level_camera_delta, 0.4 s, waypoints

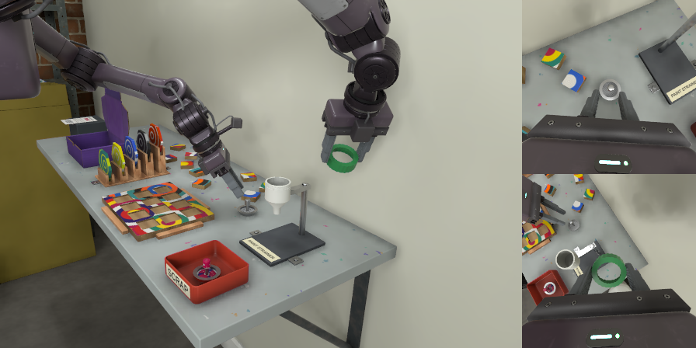R 167 251 771, -9 88 46, 99 2 16, 60. L -45 410 959, 53 84 4, 8 0 -100, 36. Camera 474, 1 36 93, 100 -3 0

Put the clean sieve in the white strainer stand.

R500500500500500500494 L521531498
